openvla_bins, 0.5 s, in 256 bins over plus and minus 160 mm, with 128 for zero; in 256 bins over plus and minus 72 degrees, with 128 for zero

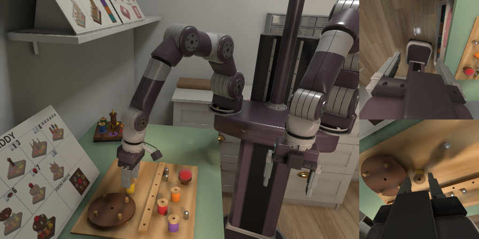R -163 197 867, -15 89 43, 29 -38 88, 46. L 280 171 686, -4 91 41, -93 -18 31, 94. Base. Camera 1377, 4 -91 -41

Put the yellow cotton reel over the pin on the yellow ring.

127 142 134 128 128 128 125 128 128 128 128 128 128 255 128 128 128
